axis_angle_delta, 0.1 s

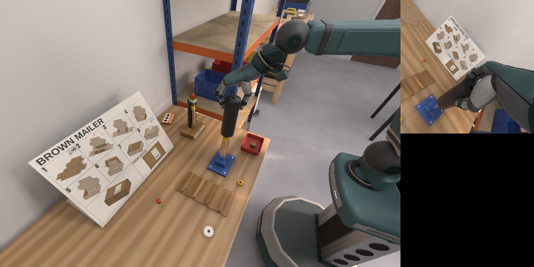R 598 102 1102, -1 2 -100, 99 12 0, 41, tips 15 18 124, 24 74 126, 6 74 125. Base. Camera 526 598 1440, 24 -68 -70, -93 -36 3

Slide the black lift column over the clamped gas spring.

position: 0.0 -0.1 -1.6; gripper: 2.6; thumb: 0.5 4.7 -1.9; index: -0.3 -2.5 -0.7; middle: 0.0 -2.4 -0.9
base: 0.0 0.0 0.0
